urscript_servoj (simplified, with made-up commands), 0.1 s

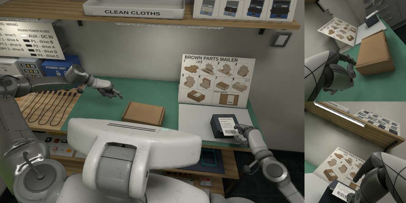R joints -25 64 2 121 -65 -5 131, 501 -383 968, 70 26 -66, 67 9 74, 16, tips 15 28 134, 16 74 135, 7 47 80, -11 43 71. L joints 87 71 -113 82 -14 40 91, 670 273 951, 5 -12 -99, -35 93 -13, 0, tips 27 -85 102, 31 -118 131, 5 -43 71, -10 -41 63. Torso joints 694. Base. Camera -44 -56 1661, 71 9 -70, 12 -99 0
right: servoj([-0.4429, 1.1196, 0.0381, 2.1102, -1.1430, -0.0866, 2.2914])
right: rq_move(216)
right: set_thumb([0.015, 0.028, 0.134])
right: set_index([0.016, 0.074, 0.135])
right: set_middle([0.007, 0.047, 0.080])
right: set_ring([-0.011, 0.043, 0.071])
left: servoj([1.5189, 1.2332, -1.9747, 1.4340, -0.2356, 0.6920, 1.5833])
left: rq_move(255)
left: set_thumb([0.027, -0.085, 0.102])
left: set_index([0.031, -0.118, 0.131])
left: set_middle([0.005, -0.043, 0.071])
left: set_ring([-0.010, -0.041, 0.063])
set_torso([0.694])
set_base([0.000, 0.000, 0.0000])

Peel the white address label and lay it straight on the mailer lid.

right: servoj([-0.4050, 0.9591, 0.0473, 2.0541, -1.1944, 0.0244, 2.2214])
right: rq_move(215)
right: set_thumb([0.014, 0.028, 0.134])
right: set_middle([0.007, 0.047, 0.081])
left: servoj([1.5182, 1.2320, -1.9748, 1.4323, -0.2352, 0.6925, 1.5829])
left: set_thumb([0.028, -0.086, 0.102])
left: set_middle([0.005, -0.043, 0.070])
set_base([0.000, 0.000, 0.0004])
